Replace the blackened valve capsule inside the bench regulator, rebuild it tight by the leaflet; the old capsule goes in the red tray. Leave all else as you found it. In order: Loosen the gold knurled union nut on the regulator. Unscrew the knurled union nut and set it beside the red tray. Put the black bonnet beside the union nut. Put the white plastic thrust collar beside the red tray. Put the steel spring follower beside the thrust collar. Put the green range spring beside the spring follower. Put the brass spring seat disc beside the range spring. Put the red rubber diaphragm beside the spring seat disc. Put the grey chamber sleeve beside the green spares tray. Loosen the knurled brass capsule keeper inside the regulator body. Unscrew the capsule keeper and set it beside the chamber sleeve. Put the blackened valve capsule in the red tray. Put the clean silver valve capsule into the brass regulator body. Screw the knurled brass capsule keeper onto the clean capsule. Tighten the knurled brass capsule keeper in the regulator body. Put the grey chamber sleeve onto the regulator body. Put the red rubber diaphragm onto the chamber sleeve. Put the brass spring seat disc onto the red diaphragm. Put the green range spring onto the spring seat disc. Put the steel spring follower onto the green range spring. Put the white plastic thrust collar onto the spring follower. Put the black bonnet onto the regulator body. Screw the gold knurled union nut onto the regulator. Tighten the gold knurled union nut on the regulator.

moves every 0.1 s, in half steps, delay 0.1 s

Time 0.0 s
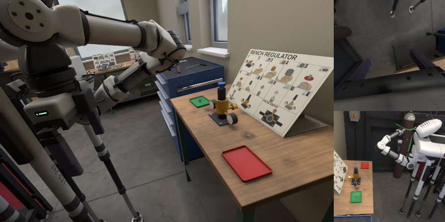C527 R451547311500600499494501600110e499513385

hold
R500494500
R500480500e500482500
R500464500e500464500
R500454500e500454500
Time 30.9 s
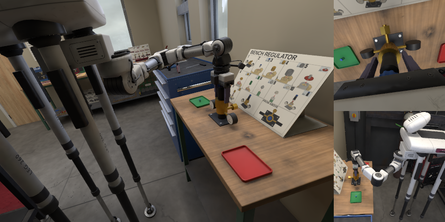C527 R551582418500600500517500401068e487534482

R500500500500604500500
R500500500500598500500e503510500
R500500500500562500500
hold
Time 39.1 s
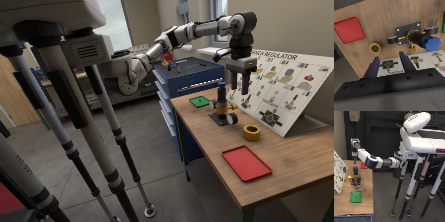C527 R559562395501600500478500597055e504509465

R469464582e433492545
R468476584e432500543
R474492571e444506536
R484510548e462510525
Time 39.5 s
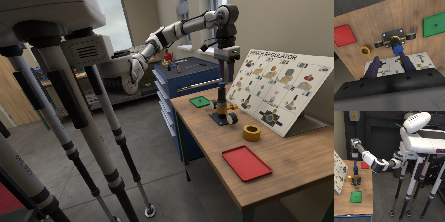C527 R552556413500600500478500597055e489507475

R490518526
hold
hold
hold
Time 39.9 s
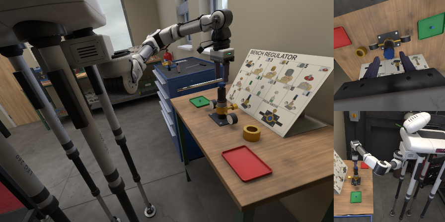C527 R551558418500600500478500597055e483509478

R500520500
R501542499
R501556499
R500560500
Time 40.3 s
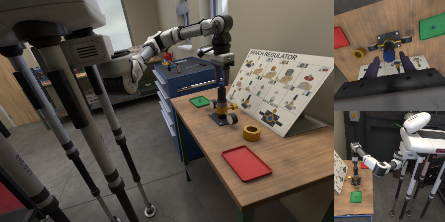C527 R551564418500600500478500597055e484511479

R500556500e503524505
R500546500e502516504
R500526500
hold
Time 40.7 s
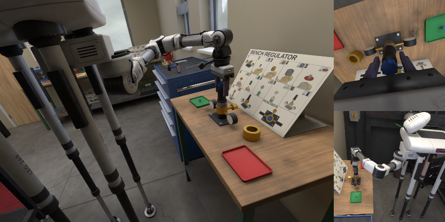C527 R551575418500600500478500597055e485516480

hold
R500498500500500500460
R500500500500500500460
R500500500500500500460
hold
R500500500500500500460
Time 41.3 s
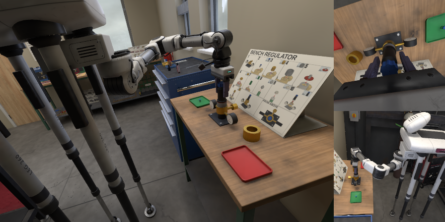C527 R551575418500600500478500597053e485517480

R500500500500500500462
R500494500
R500472500
R500444500
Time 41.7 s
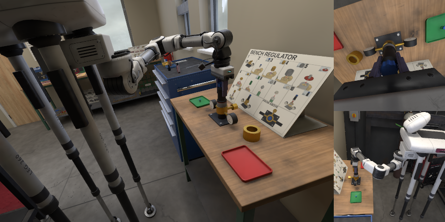C527 R551575418500600500478500597035e485517480

R500420500e494462492
R503412494e499454486
R514446464e527470476
R523492429e556486464
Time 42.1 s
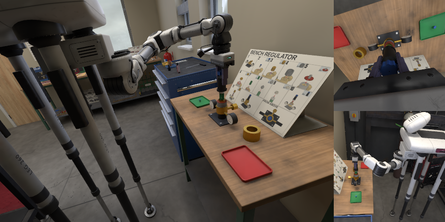C527 R551559417500600500478500597035e484509478

R529522413e568496457
R531534412e570504455
R529540413e568510454
R528544415e567514450
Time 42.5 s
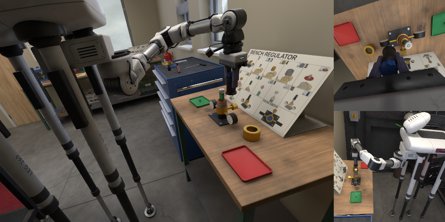C527 R557561400500600501478499597035e498508469

R529548416e564518447
R528548418e561520444
R527550419e558522442
R527552419e555524439
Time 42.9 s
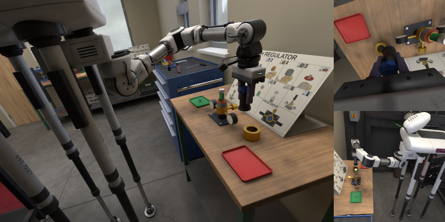C527 R563572382500600500478499597035e512512457

R527554419
R527556422
R524560425
R523562432e536532439
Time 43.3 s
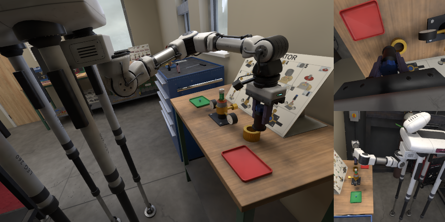C527 R568584364499600500478500597035e524518443

R517560448
R511552467
R505538486
R500524497
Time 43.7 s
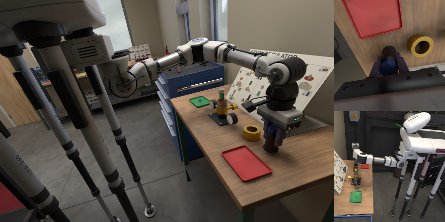C527 R572596352500600500478500597035e531525432

R501510501
hold
hold
R500502500500500500514
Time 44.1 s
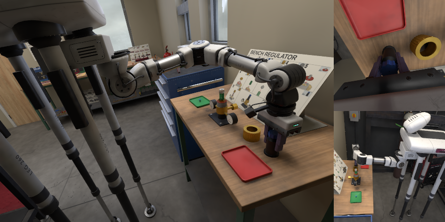C527 R572599352500600500478500597035e531527432

hold
hold
hold
hold
hold
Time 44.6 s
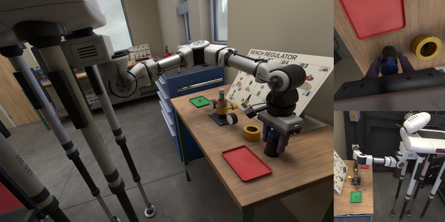C527 R572600352500600500478500597049e531527432

R500486500
R500464500e497476500
R500438500e494462500
R500418500e493456499
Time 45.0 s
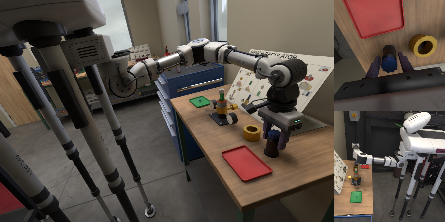C527 R572594352500600500478500597049e531525432

R494416519500500500492
R484426548
R476440572
R472452585e453470573
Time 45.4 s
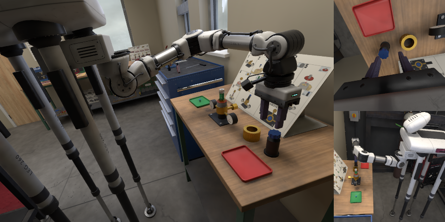C527 R570577359501600500478500597049e527517437

R470462594e446472575
R468468595e440478575
R467472597
R467474597
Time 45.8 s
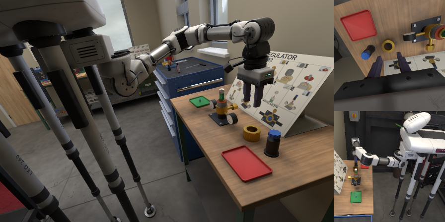C527 R564569379501600500478501597041e515511454

R466478598
R467482600e426494562
R469486598e422492557
R467488597
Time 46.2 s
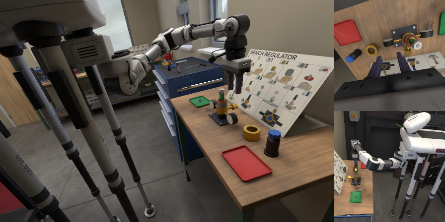C527 R556565401501600500478500597041e500510469

R471498584
R479510562
R489514536
hold
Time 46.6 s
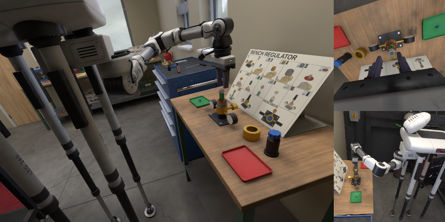C527 R551565417500600500478500598041e485512479

hold
hold
R500500500
R500510500
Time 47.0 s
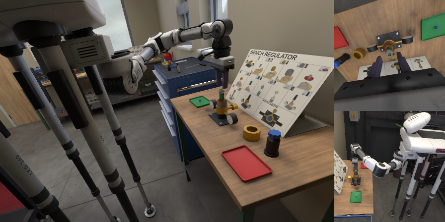C527 R551565418500600500478500597041e484513479

R500526500
R500528500500500500460
R500516500
hold
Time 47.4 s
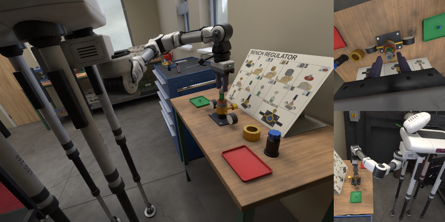C527 R551570418500600500478500597041e484515480

hold
hold
hold
R500488500e497486497
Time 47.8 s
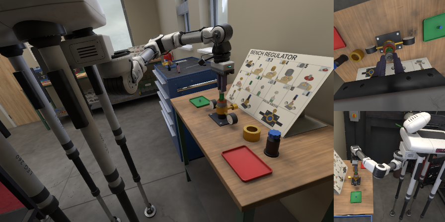C527 R551570418500600500478500597021e484515480

R500466500
R495466482
R486490447
R483522420
